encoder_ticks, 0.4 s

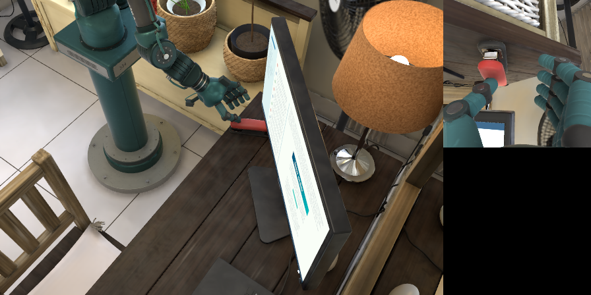R joints 20 40 123 -33 -14 -139, 628 -28 58, 63 34 -70, -50 87 -2, 54, tips 0 -37 144, 35 35 147, 12 35 147, -12 36 147, -35 34 147. Camera 1079 -767 1093, -32 47 -82, 82 57 0
2271,2504,3443,1670,1888,464,54,0,-37,144,35,35,147,12,35,147,-12,36,147,-35,34,147

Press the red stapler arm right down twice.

2270,2467,3430,1672,1939,503,54,0,-37,144,35,35,146,12,35,147,-12,36,147,-35,35,147
